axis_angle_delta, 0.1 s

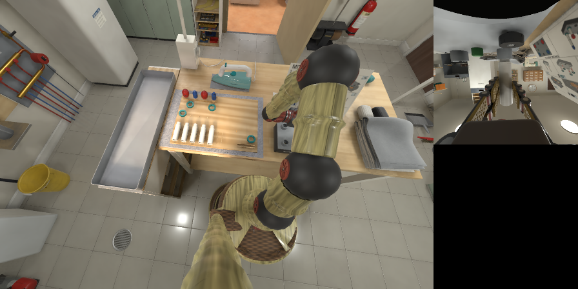R 461 -327 146, -7 -99 -11, 100 -7 0, 29. Base. Camera 35 194 797, 38 2 -92, 6 -100 0

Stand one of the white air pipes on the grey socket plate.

position: 0.0 0.0 -0.5; rotation: 0.96 0.03 0.28 0.2; gripper: 0.0
base: 0.0 0.0 0.0
